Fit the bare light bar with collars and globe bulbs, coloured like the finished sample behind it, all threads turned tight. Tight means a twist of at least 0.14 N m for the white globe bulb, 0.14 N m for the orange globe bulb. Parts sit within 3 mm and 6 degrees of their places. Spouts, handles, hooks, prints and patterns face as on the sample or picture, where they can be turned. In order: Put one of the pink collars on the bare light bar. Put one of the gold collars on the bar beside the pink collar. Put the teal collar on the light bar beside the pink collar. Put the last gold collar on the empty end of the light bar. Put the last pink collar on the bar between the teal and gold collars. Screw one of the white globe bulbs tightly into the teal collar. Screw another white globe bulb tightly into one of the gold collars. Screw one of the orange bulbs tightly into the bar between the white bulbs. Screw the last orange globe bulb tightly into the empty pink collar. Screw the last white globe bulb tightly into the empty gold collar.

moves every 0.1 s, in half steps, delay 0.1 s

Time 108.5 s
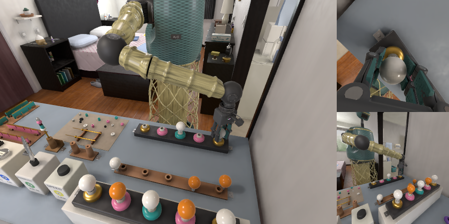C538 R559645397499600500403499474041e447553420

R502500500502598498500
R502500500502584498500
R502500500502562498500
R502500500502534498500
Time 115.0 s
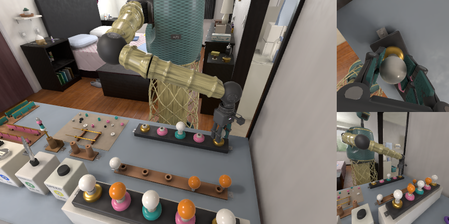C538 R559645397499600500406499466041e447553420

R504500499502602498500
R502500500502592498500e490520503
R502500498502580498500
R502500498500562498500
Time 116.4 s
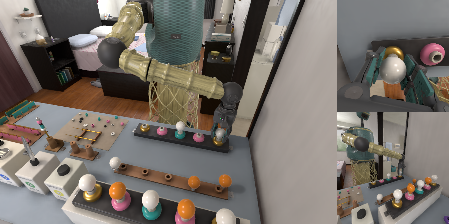C538 R559646397500600501419499558041e446556420

hold
hold
R500500500500508498500
hold
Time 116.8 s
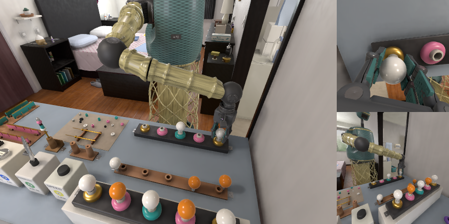C538 R559646397500600500422500563041e446556420

hold
R500500500500506500531
hold
hold
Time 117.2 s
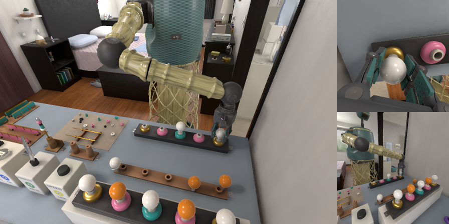C538 R559646397500600500423500564055e446556420

hold
hold
hold
R502496500
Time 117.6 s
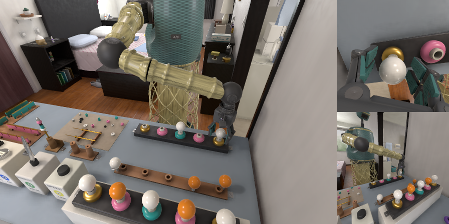C538 R559646397500600500424500565072e446556420

R500478500500496500500
R500460500500490500500
R500450498500476500500
R499452496500460500500
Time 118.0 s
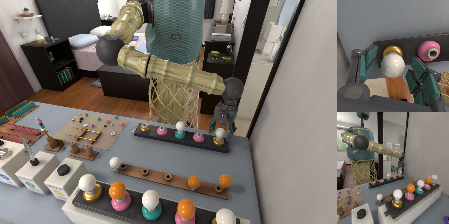C538 R559640397500600500421500561072e445553420

R498454476500438500500
R495456454500422500500e498478498
R491470439500416500500
R489486431500414500500
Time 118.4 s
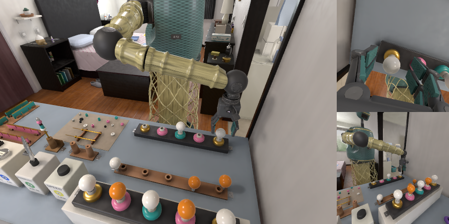C538 R558630390500600500401500516072e445547419

R491496429498414500500
R491498429498416500500
R489500429498416500500
R489500431498416500500
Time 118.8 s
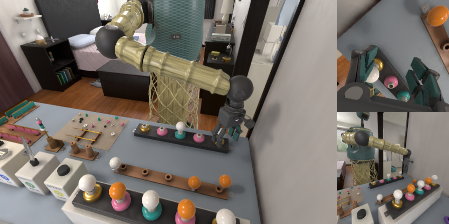C538 R556629374500600500411500454072e447545419

R490500433498418500500
R490500433500418500500e520512501
R489500431500420500500
R491504430498420500500
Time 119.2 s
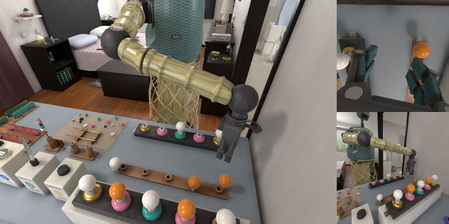C538 R553629359500600501455501411072e452546419

R491504430498418498500
R490512437498422498500
R492522449498432500500
R494532462498446500500
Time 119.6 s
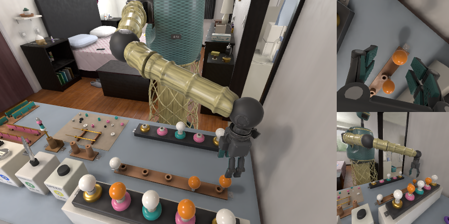C538 R551631345500600501511501401072e459549419

R499536478498468500500
R500530488498484500500
R502516498
hold
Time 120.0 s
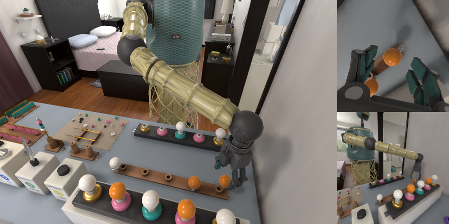C538 R551638340500600501533501406072e465553420

hold
hold
R498518500
R498538500
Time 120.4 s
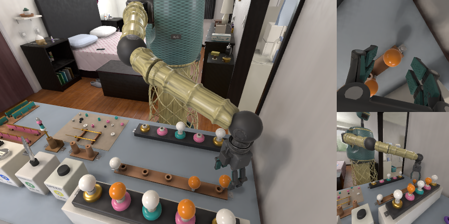C538 R551638340500600500533500405072e465554420

R498554500
R500556500
R498548500
R500530500
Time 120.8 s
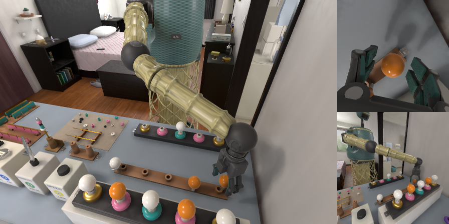C538 R551650341500600501533501405072e467559421

R500514500
hold
hold
hold
R500500500498500500465
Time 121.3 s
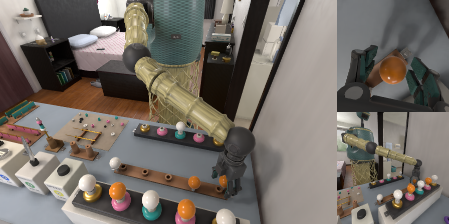C538 R550653340500600500533500405072e468562422

hold
R500498502500500500500
hold
R500500500
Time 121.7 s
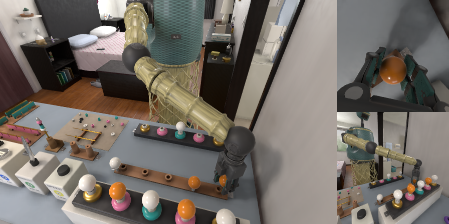C538 R550652341500600500533500405041e468561422

hold
R500488500500500500495
R500468502
R500450500500488500500
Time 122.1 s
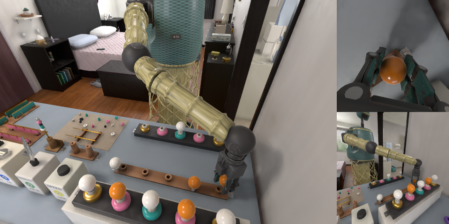C538 R550651340500600500533500405041e468561421

R500444500500468500500
R499440504500442500500
R498438514500418500500
R496442529500402500500
